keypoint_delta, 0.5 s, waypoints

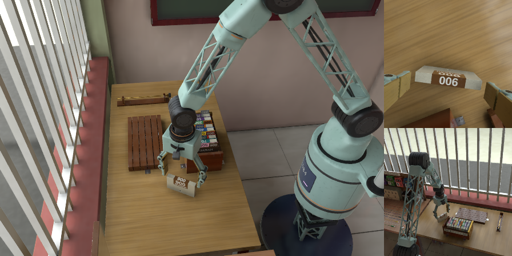R -14 1073 847, 0 100 0, -92 0 39, 137. Base. Camera 1156, 2 69 72, 100 -2 0

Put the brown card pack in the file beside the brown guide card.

R500500500481500507518500492 B500500500
